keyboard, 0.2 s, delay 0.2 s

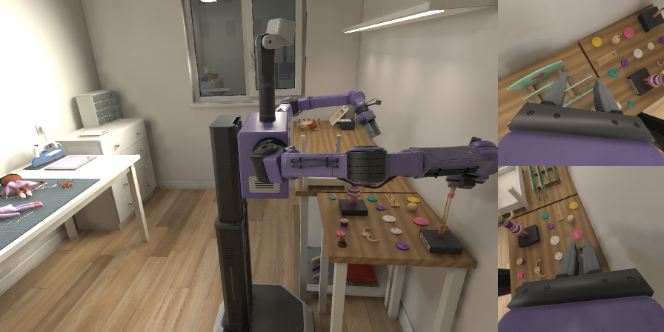R 652 444 885, 24 67 70, 95 0 -32, 15. L 613 437 1454, 40 82 -42, -72 0 -69, 50. Base. Camera 1482, -2 37 93, 100 5 0

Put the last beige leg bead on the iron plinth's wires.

R> f31 x14
